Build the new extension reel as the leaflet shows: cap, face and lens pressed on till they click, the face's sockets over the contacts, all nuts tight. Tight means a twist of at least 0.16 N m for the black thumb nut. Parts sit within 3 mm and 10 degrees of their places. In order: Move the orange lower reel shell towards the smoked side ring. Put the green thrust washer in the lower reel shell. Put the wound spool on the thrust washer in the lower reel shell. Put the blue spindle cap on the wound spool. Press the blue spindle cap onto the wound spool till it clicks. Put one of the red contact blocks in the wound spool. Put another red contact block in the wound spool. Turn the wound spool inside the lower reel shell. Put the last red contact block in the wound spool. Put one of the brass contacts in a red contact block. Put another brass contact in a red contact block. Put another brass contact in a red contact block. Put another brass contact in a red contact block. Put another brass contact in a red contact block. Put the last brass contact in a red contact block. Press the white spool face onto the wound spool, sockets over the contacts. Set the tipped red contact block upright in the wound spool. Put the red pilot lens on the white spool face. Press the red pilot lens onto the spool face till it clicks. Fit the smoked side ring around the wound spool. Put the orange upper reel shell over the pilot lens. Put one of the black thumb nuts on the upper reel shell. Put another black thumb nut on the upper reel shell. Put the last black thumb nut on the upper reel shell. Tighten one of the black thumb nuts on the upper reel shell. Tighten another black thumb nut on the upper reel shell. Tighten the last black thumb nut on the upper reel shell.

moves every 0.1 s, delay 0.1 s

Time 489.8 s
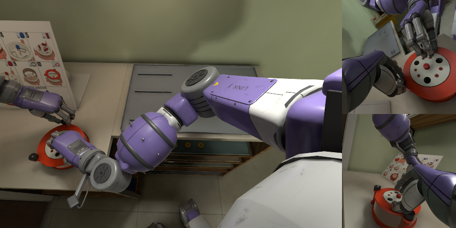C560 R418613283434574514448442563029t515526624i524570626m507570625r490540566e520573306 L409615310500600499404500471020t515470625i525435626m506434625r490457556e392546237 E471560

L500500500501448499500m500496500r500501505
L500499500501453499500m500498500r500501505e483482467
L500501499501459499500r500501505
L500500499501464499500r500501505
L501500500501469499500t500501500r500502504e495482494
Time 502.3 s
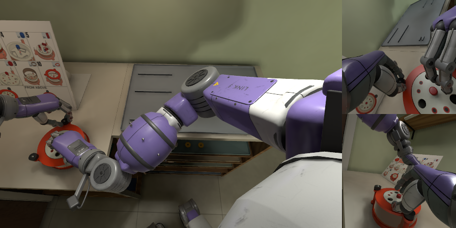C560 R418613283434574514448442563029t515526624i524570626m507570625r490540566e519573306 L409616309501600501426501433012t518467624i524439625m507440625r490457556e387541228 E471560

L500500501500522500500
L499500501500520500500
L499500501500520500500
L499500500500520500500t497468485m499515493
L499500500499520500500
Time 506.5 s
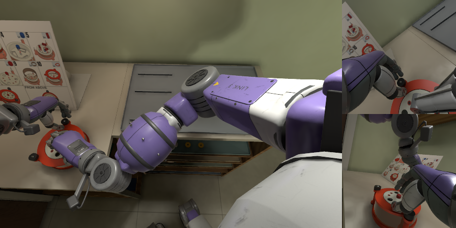C560 R418613283434574513448442563030t515525624i524570626m507570625r490540566e519573306 L409615309500600500512500401028t515475624i524431625m506432625r490460566e385545219 E471560

L499499502502479500500
hold
hold
hold
L499501501
Lt500497500i500504500m500504500
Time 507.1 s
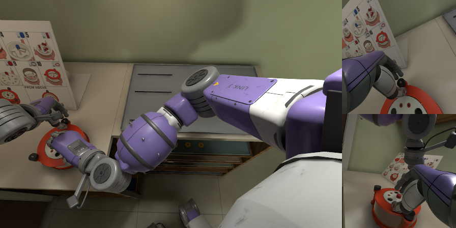C560 R418613283434574513448442563030t516525624i524570626m507570625r490540566e519573306 L409615309500600502539502408028t515475624i524431625m506432625r490460566e386548220 E471560

Lt500496500i500505500m500505500
Lt500496500i500505500m500505500
Lt500496500i500505500m500505500
Lt500501500i500505500m500505500
Li500506500m500506500
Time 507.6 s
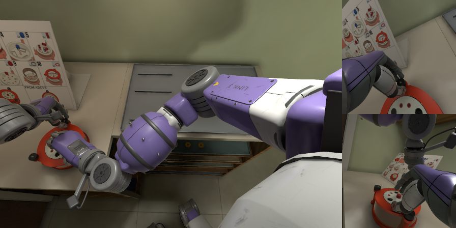C560 R418613283434574513448442563030t516525624i524570626m507570625r490540566e519573306 L409615309500600502539502408018t515472625i524439626m507439626r490460566e386547220 E471560

Lt500496499i500502499m500502499
Lt502477493i498509496m499509495r500500499
Lt504462484i497516493m499516491r500500497
Lt506456477i496521490m498520488
Lt505459478i496520491r500500497
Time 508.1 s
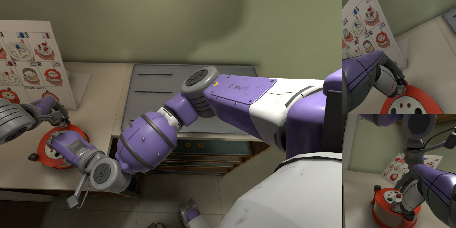C560 R418613283434574513448442563030t516525624i524570626m507570625r490540566e519573306 L409615309500600502539502408013t516469624i523441625m509440625r490460563e386548220 E471560

Lt503465484i497517493m497517491r500500497
L500500500500502500500t501469487i499516494m495516493
L499501500500509500500r500500497
L498501500499516500500i498515494
L498501500499519500500t503466484i497517493m500516491r500499497
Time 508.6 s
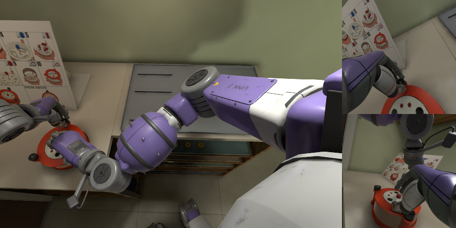C560 R418613283434574513449442563030t516525624i524570626m507570625r490540566e519573306 L409615309500600501528501404013t517469624i523440625m504442625r490460559e385546219 E471560

L498502500500520500500t502462481i497520491m501517490
L498501500500520500500t501458478i497522490m501518489
L498501500500520500500r500499499
L498501501500520500500t498461479m501519489
L499501500500520499500i495520491m497520490r500499499e498486505
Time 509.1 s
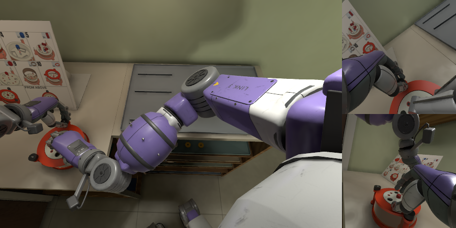C560 R418613282434574513448442563030t516525624i524570626m507570625r490540566e519573306 L409616309500600501494501400010t524467624i525442625m509442624r490458556e384542218 E471560

L499500500500520500500t493460478m496519490r500499499
L499500500500519500500
L498500502500514500500t491465480i492511495m501522488
L498500502500509499500m499520489
L498500502500507500500t489466481i492513494m500520489
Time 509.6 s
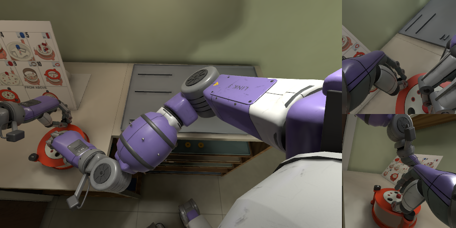C560 R418613283434574514449442563030t516525624i524570626m507570625r490540566e519573306 L409616309501600501467501406004t525462622i527445624m505441625r490457556e384538220 E471560

L498500502500507500500t489467481i493516492
L498500502500507500500t487467481i493520490
L497500502500508500500t487467481m501521488
L497500502500513500500
L497500502500518500500t486467481i498524489
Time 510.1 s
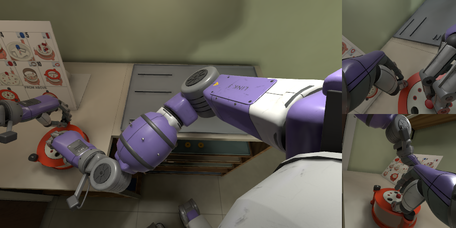C560 R418613283434574513449442563030t516525624i524570626m507570625r490540566e519573306 L409616309501600501454502411005t526462622i520440625m504444624r490457556e384540221 E471560

L498500501500520500500t496463479i499525489m501520489
L498500501500519500500e504505510
L499500501499514500500
L500500499499510500500t493478486i497519491m500516491
Rt490475499 L500501499499507500500t492482489m500505498
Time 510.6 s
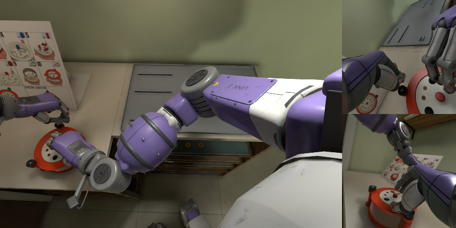C560 R418613282434574513448443564032t517523624i524570626m507570625r490540566e519573306 L409616310501600501431502427000t529444615i521450623m505460616r490457556e386542225 E471560

L499501499499506500500
Rt490476499 Lt492482488
Rt489477500
R499500500500500500500 L499500500500500500500
Rt489479500
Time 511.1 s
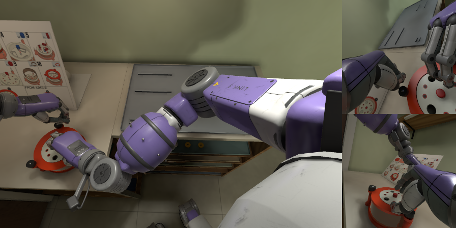C560 R418613282434574513448443564034t516521624i524570626m507570625r490540566e519573306 L409616309501600501427501431000t530444616i520450623m505461616r490457556e387543226 E471560

Lt492483487i498516493
R501506500t493486499 Lt493483486
Rt493488500 Lt492481485i495517492m499502499
Rt493489500 Lt490481487i493514495m500501501r499499499
Rt494490501 Lt488487491i493508498m500498503r499499498
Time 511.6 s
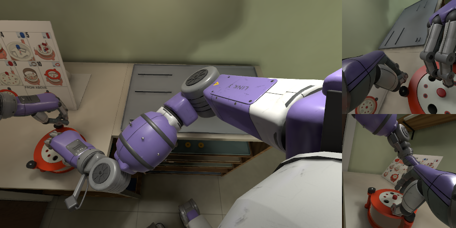C560 R417612282434574513449443564036t514519624i524570626m507570625r490540566e520573306 L409615309501600501427501431000t536449616i526454623m505464615r490457555e387543226 E471560

Rt494492501 L500499501t486492495i493502500m501494505r500499498
Rt494493501 L500497501t486499498i495500500m501492505r500499498
Rt494493500 L500496501t490508502i501498500m501490506r500499498
Rt495493500 L500495500t491512503i502495501m501491505r500499500
Rt495494500 L500494500t491511503r500501503
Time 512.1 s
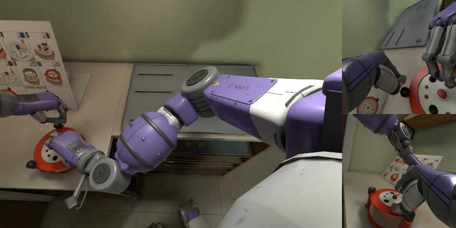C560 R418612282434574513449443564034t514521624i524570626m507570625r490540566e520573306 L409614310501600501427501431000t528453616i519452624m506453623r490456553e386542226 E471560

Rt495494500 L500494500t491510502r500501505
Rt495495500 L500496500t493513502i501496502m500499501r500503512
Lt497508502i500498501
Rt496496500 Lt498506503i501500501
L499501501t498504503i501502500
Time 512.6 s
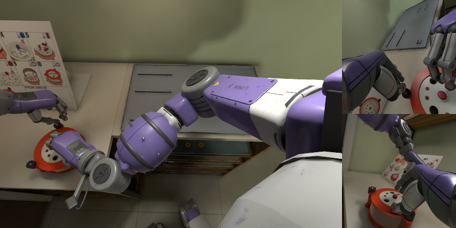C560 R418612282434574513448443564033t514522624i524570626m507570625r490540566e520573306 L409612309501600501427501431006t518468620i520445627m506450625r490459566e386541225 E471560

Rt496496501 Lt498500502
Rt496496501 Li501502499
Rt496497501 Lt499498501i501494501m500490500
Lt499504501i502483502m500484500
Lt499508501i501483500m500483500
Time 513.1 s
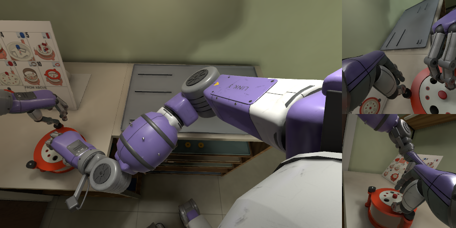C560 R418613282434574513448443564031t514524625i524570626m507570625r490540566e520574306 L409612310501600501427501431014t516470623i522440627m506441625r490459566e386541225 E471560

Rt497496500
hold
Li500499499
Lt499500501i501501499
hold
Rt498495500
hold
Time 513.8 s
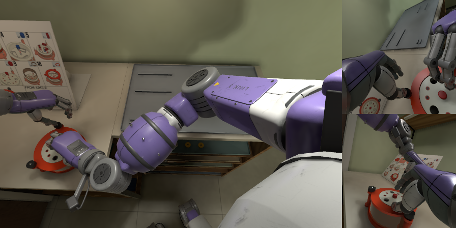C560 R418613282434574513448443564031t515524624i524570626m507570625r490540566e520574306 L409612310501600501427501431031t515476624i524431625m506431625r490459566e386541225 E471560

hold
R499506501t498495501
R499509501
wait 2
Rt496490501
Rt496489501
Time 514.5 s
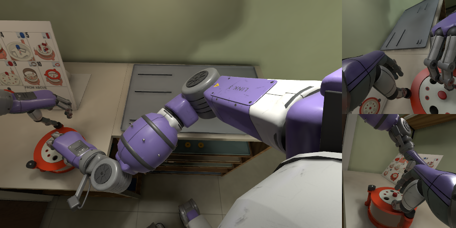C560 R418614282434574513449443564027t516528623i524570626m507570625r490540566e520574305 L409612310501600501427501431031t515476624i524431625m506431625r490459566e386541225 E471560

R499505500t496488501
Rt496487502 L499500499500498500500
L494502495500485500500
Rt496486502 L488504491500470500500e491484478
Rt496485502 L487505488500464500500e491479477
L492504492501465500500e494484483
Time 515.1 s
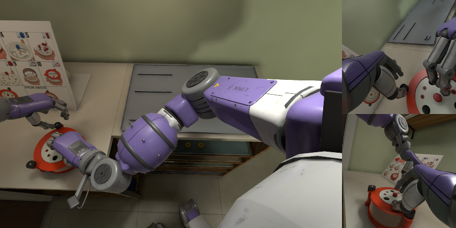C560 R418614282434574513449442564027t516528624i524570626m507570625r490540566e520574306 L405613307500600501454501411031t515476624i524431625m506431625r490459566e383536219 E471560

Rt496484501 L499504497500469499500e497499487
Rt496484501 L501503500500470499500e500515489
Rt496483501 L500504500500468500500e503527488
Rt495482502 L499504501500460501500e507534492
L499505501500454501500
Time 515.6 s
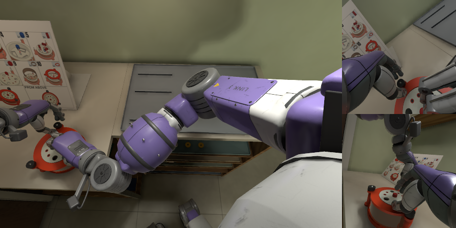C560 R418613283434574513449442564028t516527624i524570626m507570625r490540566e520574306 L405615305500600500510500400031t515476624i524431625m506431625r490459566e384544213 E471560

Rt496482501 L499502502501465500500
L499500502502484501500
Rt495481501
hold
Rt495481501 L499501500
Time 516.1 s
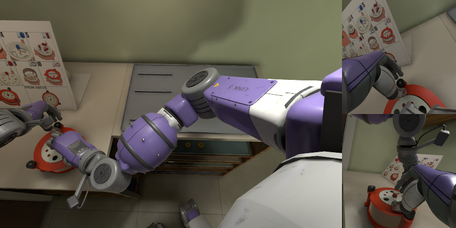C560 R417613282434574513449442564029t516526623i524570626m507570625r490540566e520574305 L405616306499600502540502408031t515476624i524431625m506431625r490459566e386549214 E471560

Rt495480501
Lt500495500i500505500m500504500
hold
Rt495480501 Lt500495500i500505500m500504500
Rt495479501 L500500500t500496500i500505500m500504500
Lt500496500i500505500m500504500
Lt500501500i500505500m500504500
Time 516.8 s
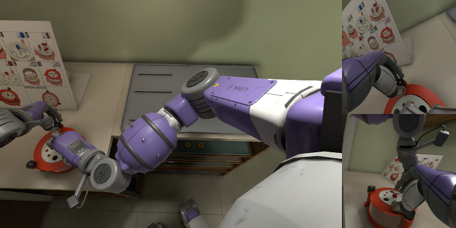C560 R417613283434574513449442564029t515526624i524570626m507570625r490540566e520574305 L405616306499600502540502408018t515471625i524438625m506436625r490459566e386549214 E471560

Li500506500m500502500
Rt495478501 Lt501487496i499506498m500505498r500500499
Lt503472490i497512495m499511495r500500497
Lt505462482i496517491m499517491
Lt504464484r500500497
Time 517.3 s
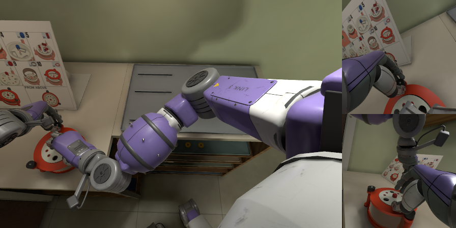C560 R417613283433573513449442564029t515526624i524570626m507570625r490540566e520574305 L405616306499600502540502408013t515468624i524441625m506439625r490459564e386549214 E471560

Li497518492r500500497
Rt495478501 L499500500500503500500
L499500500499511500500t504465483i496517493r500499497
Rt494477501 L499501500499517499500
L499501500500520499500
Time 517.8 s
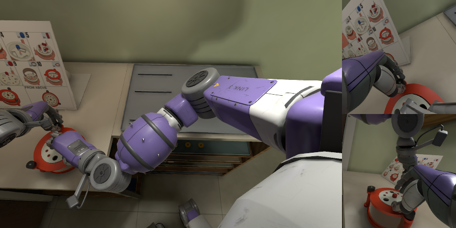C560 R417613283433573513449442564030t515525624i524570626m507570625r490540566e520574305 L405616306499600501531501405012t516467624i523441625m506439625r490459560e385548213 E471560

L499501500500520500500r500499497
L499501500500520500500t500466484i498520492
L499501500500520500500
L499501500500520500500
L499500500500520500500t495466484i496519491m500514493r500499499e498488505
